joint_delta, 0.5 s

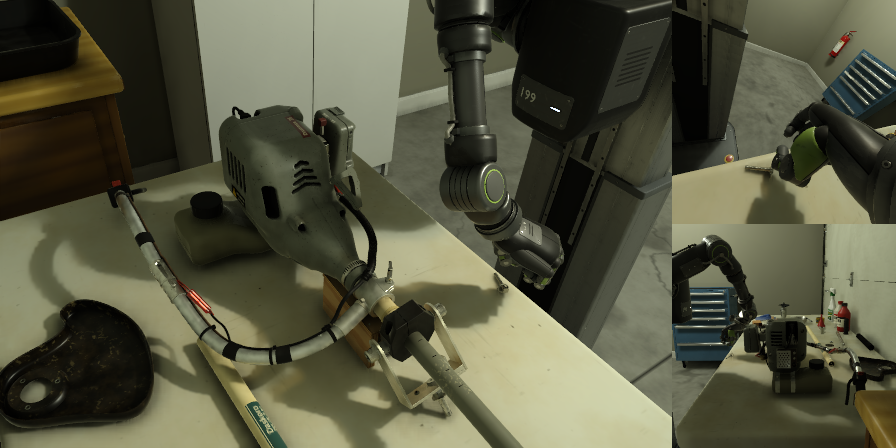R joints 126 -16 37 99 21 -48 -110, 236 136 52, -18 -15 -97, -72 70 2, 8, tips 19 34 98, 21 67 97, 6 50 71, -12 46 64, -26 44 58. Torso joints 713. Camera 843 511 639, -43 -65 -62, -85 53 3

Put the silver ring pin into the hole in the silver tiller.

R418480501395328412538501t500500500i500500500m500499500r500500500l500500500
